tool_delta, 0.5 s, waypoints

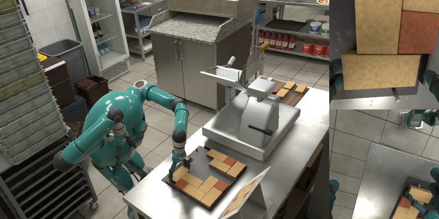R -296 929 1017, 0 100 0, 37 0 93, 126, tips 0 -75 146, 12 74 147, -12 74 147. L -56 1149 1087, -10 99 -10, -67 -14 -73, 114, tips 0 66 146, 12 -65 147, -12 -65 147. Base. Camera 1190, -6 56 83, 99 12 0

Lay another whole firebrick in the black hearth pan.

R500500500i500500500 L499522502500500500499t500499500i500500500m500500500 B500500500
